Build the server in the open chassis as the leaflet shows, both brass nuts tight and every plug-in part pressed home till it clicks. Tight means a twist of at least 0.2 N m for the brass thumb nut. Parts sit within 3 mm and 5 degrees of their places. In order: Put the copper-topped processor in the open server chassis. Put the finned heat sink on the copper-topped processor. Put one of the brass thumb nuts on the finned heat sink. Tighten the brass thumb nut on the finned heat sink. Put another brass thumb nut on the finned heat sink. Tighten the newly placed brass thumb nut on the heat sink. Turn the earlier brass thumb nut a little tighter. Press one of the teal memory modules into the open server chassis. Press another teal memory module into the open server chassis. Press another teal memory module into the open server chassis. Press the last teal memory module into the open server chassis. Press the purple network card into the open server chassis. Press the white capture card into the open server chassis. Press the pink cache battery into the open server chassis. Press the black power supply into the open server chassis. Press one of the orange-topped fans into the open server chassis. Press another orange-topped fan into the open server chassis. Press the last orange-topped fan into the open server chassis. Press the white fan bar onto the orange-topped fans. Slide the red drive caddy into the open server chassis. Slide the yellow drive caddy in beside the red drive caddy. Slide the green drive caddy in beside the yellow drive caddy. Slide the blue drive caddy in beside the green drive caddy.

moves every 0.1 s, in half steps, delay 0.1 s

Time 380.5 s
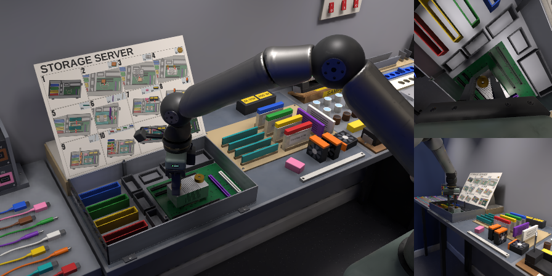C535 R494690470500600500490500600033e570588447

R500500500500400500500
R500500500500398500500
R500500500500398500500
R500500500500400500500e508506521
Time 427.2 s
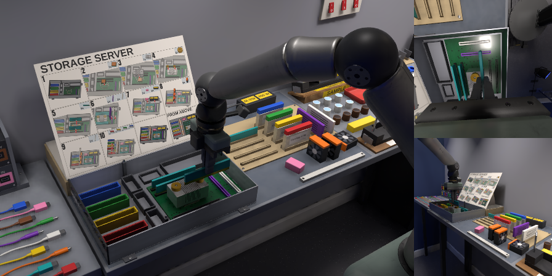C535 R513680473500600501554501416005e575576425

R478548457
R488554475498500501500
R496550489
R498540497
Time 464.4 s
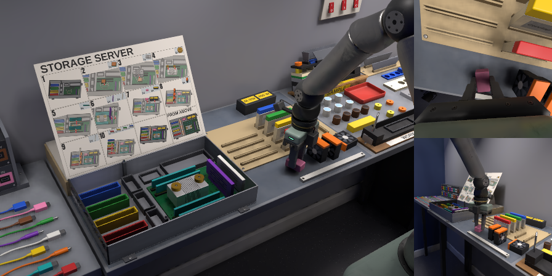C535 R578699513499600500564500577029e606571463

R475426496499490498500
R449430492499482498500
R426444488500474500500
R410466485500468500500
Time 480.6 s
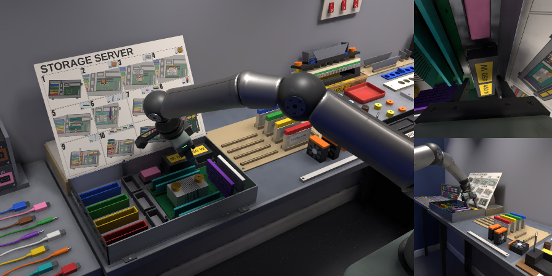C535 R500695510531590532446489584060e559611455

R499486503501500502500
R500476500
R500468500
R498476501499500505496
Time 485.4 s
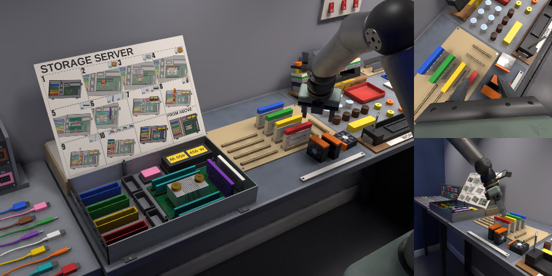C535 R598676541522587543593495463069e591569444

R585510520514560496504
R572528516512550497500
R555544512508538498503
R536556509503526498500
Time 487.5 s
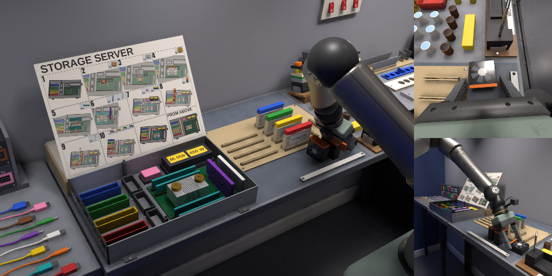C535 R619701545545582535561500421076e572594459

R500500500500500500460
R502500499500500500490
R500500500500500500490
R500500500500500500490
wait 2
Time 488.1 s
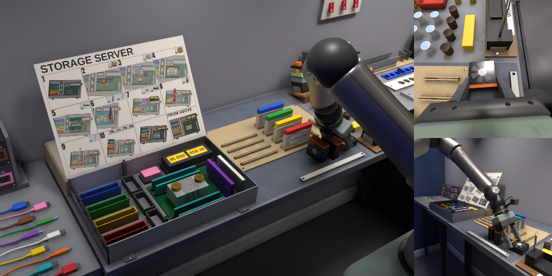C535 R619701545545582535561500421059e572594459

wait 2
R500480500
R500458500
R494436497499500503500
R488422495
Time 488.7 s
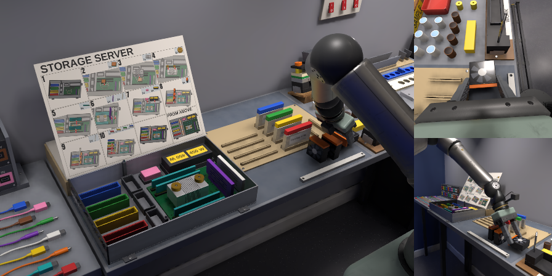C535 R619695545545582535562500421059e573591457

R477412488496500505500
R460414479492502509500
R442426469490502515500
R424444461488500519500
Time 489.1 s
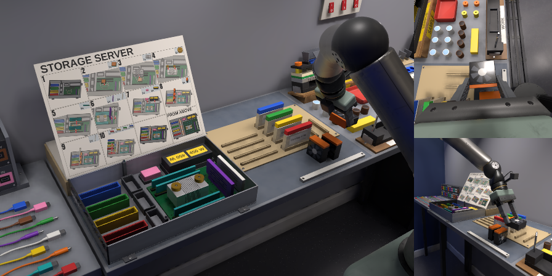C535 R612676541540586531561500421059e579579448

R413464453484500521500
R407480452482502524500
R404494450482502524500
R403502448482502524500
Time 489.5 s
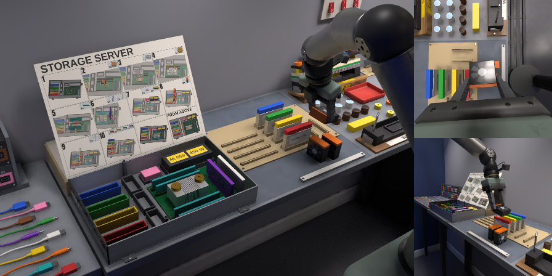C535 R593669531524595520560501420059e586571440

R400506447483502526500
R401504449481502527500
R401504449481502527500
R401504449483502526500
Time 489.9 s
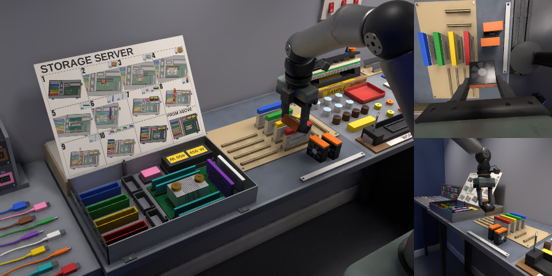C535 R571670519506600506559501419059e589568439

R402504446483502526500
R401502449483502526500
R402502451482500524500
R403502448482500524500
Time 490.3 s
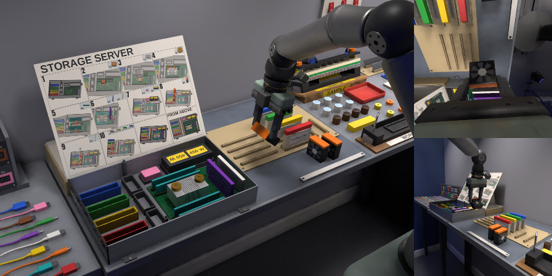C535 R549670507486599493558502418059e589568439

R403502448483502526500
R403502448483502526500e484512505
R402502451483502526500
R401502449483502526500
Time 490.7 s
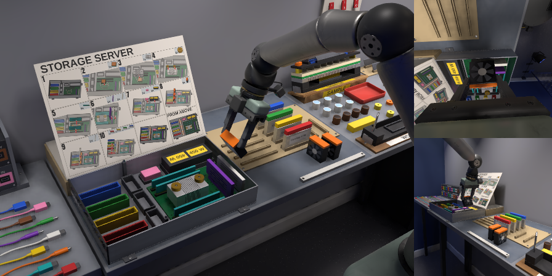C535 R527670495468593480557502418059e587570440

R404498450483502526500
R405498451482502524500
R404500450482502524500
R404500450483502526500
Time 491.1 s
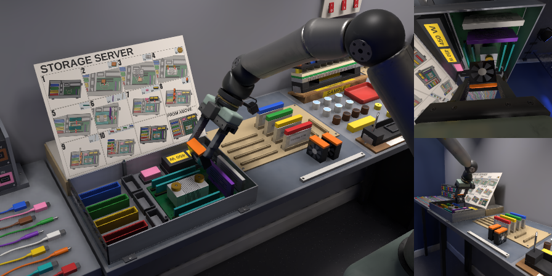C535 R505670484451581468556501417059e583574443

R405500451483502526500e471528510
R406504453483502526500
R417516456485502522500
R434530466488502519500
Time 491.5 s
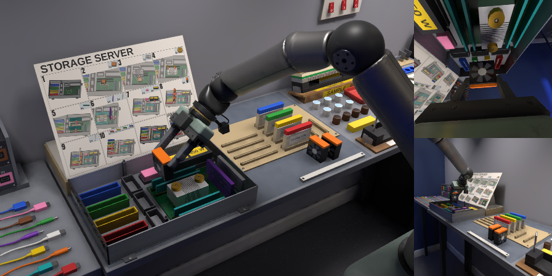C535 R484671472437566459555501416059e577580445

R455546478491502512500
R472558488495502507500
R489554497498502504500
R497542499
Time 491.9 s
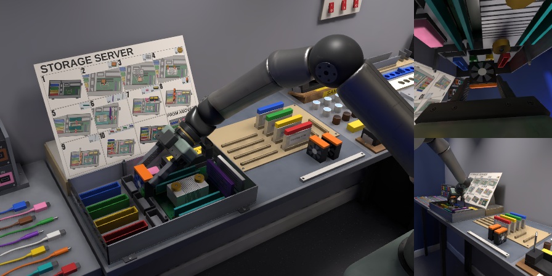C535 R475681468431558456554500416059e570589450

R500522500
hold
hold
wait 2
R502504499502498499500
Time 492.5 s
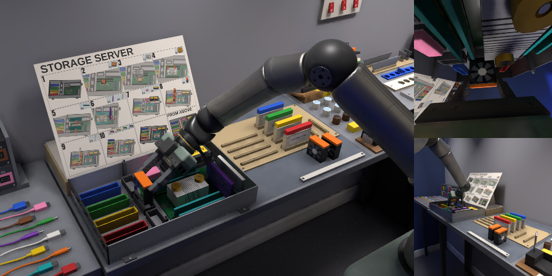C535 R475685468431557456554500416059e569592451

R501508502502498496500
R500510500502500496500
R500510500
R500508500
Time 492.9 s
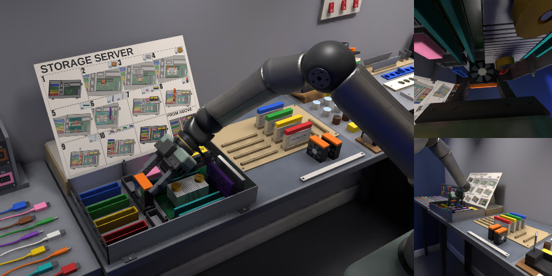C535 R475687468432560457554500416059e568593451

R501510502e494506497
R500512500
R500516500
R500518500
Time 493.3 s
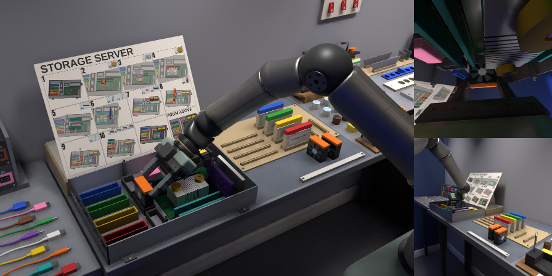C535 R475689468432560457554500416059e567594451

R500518500
R502518499
R502518499
R502524499
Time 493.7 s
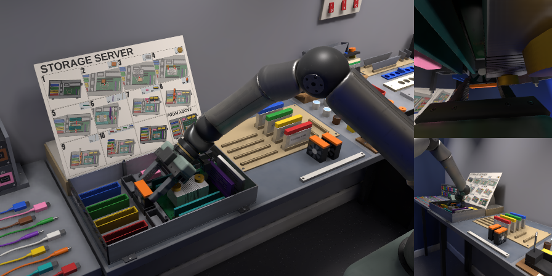C535 R475692468432559457554501416059e566596452

R502530499
R503536498
R503542498
hold
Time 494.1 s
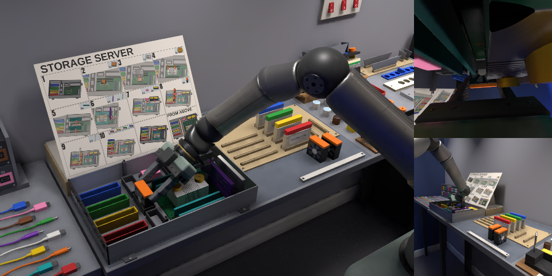C535 R475693468431557456554501416059e566597453

hold
R503526498
R502512499
R502506499
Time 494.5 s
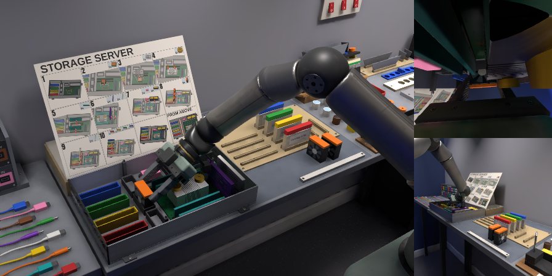C535 R474693468431557456554501416059e566597453

R502500499501500495513
hold
hold
hold
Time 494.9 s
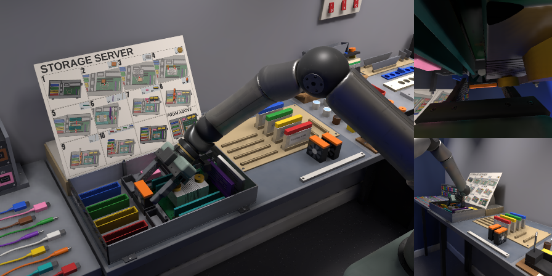C535 R475693468432559456554500416072e566596453

hold
hold
R500478500
R504456502502498499500
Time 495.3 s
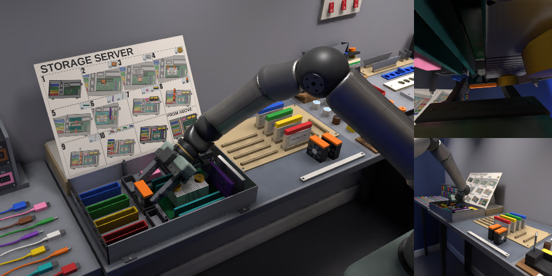C535 R475692468432559456554500416072e566596452

R515440505504496500500
R529434513506490499500e525458483
R554448524514482496500e528462488
R572472532520476495496e529468497
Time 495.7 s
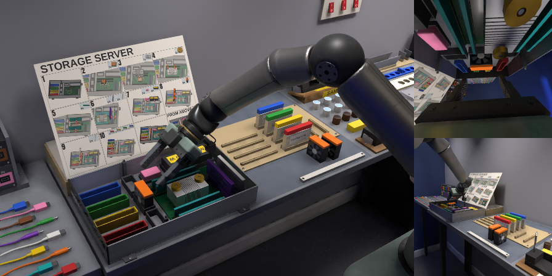C535 R480679470435562455559503419072e571588449

R579490537521472497500e525478504
R582502538521472497497
R582508538522472494500
R582508538522472494497
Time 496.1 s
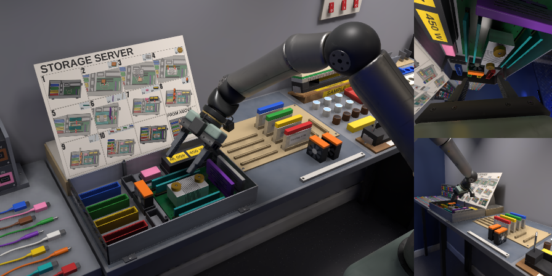C535 R498677478446571455574514435065e577582450

R582508538523472496500
R580506539523472496497
R583508540522472494500
R581508541522472494497
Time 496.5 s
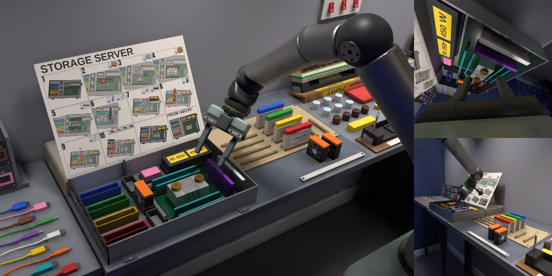C535 R516678487459581458587521455059e582579451

R581508541522472494500e514488501
R581506541522472494497e515486498
R580506539522472494500e518486499
R581506541523472496497e521486500
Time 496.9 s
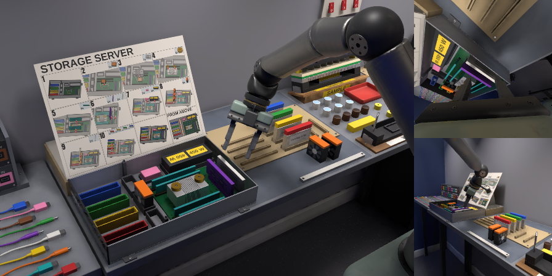C535 R535680496470589465595523479053e586576452

R581506541523472496500
R581506541522472494500
R580506542522472494500
R581504543523474496494
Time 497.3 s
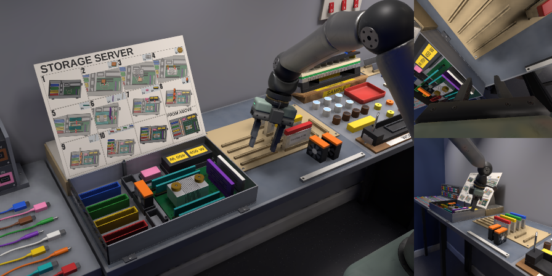C535 R553681506480595476597522505050e591572452

R582504542523474496500
R580504542522472494500
R578506543522472494500
R581506543523474496495
